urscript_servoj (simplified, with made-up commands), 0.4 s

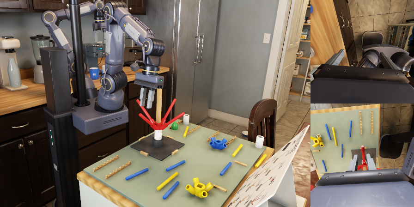R joints 73 -9 -22 102 -13 65 -101, -20 -561 244, -18 -3 -98, -19 98 0, 26. L joints -33 -18 -6 99 -21 107 22, 249 251 407, 0 0 -100, 0 -100 0, 110. Torso joints 584. Base. Camera -619 -1285 580, 63 70 -33, 75 -66 2
right: servoj([1.2680, -0.1586, -0.3864, 1.7740, -0.2307, 1.1274, -1.7626])
right: rq_move(196)
left: servoj([-0.5793, -0.3087, -0.1129, 1.7251, -0.3616, 1.8714, 0.3924])
left: rq_move(0)
set_torso([0.584])
set_base([0.000, 0.000, 0.0000])

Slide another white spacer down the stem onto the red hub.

right: servoj([1.1687, -0.0949, -0.2601, 1.5859, -0.3128, 1.2746, -1.6924])
right: rq_move(133)
set_base([0.000, 0.000, -0.0001])
